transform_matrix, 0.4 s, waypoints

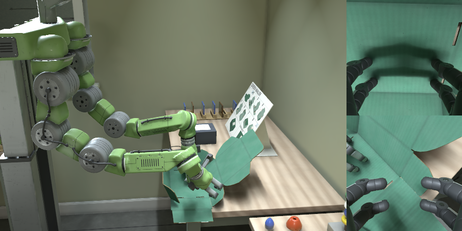R 579 -164 856, 37 54 -76, 72 -68 -13, 45, tips 18 -31 131, 18 31 131, -18 31 130, -18 -31 131. L 545 49 799, 10 -1 -99, 4 100 -1, 90, tips 18 49 147, 18 -57 147, -18 -52 147, -18 52 147. Base. Camera 373 -1387 1599, 6 94 -34, 100 -7 -2
right matrix: 0.585 0.721 0.372 0.579 0.496 -0.681 0.539 -0.164 0.642 -0.131 -0.755 0.856; gripper: 0.045; thumb: 0.018 -0.031 0.131; index: 0.018 0.031 0.131; middle: -0.018 0.031 0.130; ring: -0.018 -0.031 0.131
left matrix: -0.994 0.038 0.102 0.545 0.037 0.999 -0.011 0.049 -0.102 -0.007 -0.995 0.799; gripper: 0.090; thumb: 0.018 0.049 0.147; index: 0.018 -0.057 0.147; middle: -0.018 -0.052 0.147; ring: -0.018 0.052 0.147
base: 0.000 0.000 0.000

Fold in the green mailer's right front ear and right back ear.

right matrix: 0.784 0.372 0.497 0.615 0.055 -0.839 0.541 -0.181 0.618 -0.396 -0.679 0.828; thumb: 0.018 -0.030 0.130; ring: -0.018 -0.031 0.130
left matrix: -0.994 0.037 0.103 0.542 0.037 0.999 -0.002 0.049 -0.103 0.002 -0.995 0.787; gripper: 0.097; thumb: 0.018 0.051 0.147; index: 0.018 -0.058 0.147; middle: -0.018 -0.048 0.147; ring: -0.018 0.048 0.147
